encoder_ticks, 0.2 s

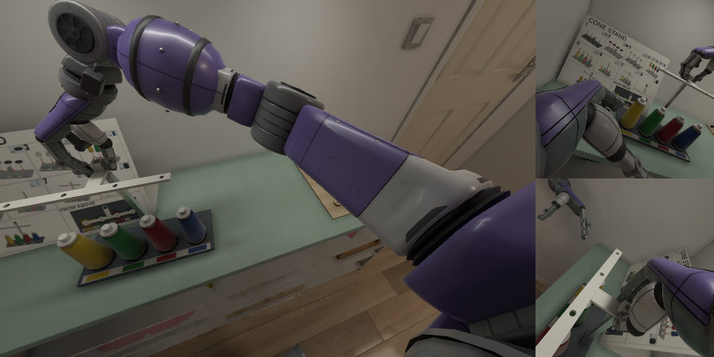R joints 112 5 -63 65 90 -77 -22, 553 125 256, -5 2 -100, 18 98 1, 19, tips 15 28 124, 23 62 125, 6 61 125, -10 43 56. L joints 132 120 -119 115 143 -41 -9, 355 358 175, 15 -85 -50, -99 -17 0, 96, tips 15 12 123, 21 -106 124, 4 -106 125, -13 -107 122. Torso joints 410. Base. Head -29 46. Camera 164 -39 492, 61 -34 -72, -48 -87 0
3322,2102,1332,2791,3066,1167,1800,19,15,28,124,23,62,125,6,61,125,-10,43,56,3554,3417,694,3356,3680,1581,1942,96,15,12,123,21,-106,124,4,-106,125,-13,-107,122,410,0,0,2048,1718,2569

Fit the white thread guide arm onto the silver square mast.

3314,2104,1330,2794,3063,1172,1799,4,15,48,118,22,53,122,5,50,121,-10,43,56,3554,3417,694,3356,3680,1581,1942,96,15,12,123,21,-106,124,4,-106,125,-13,-107,122,410,0,0,2048,1720,2569
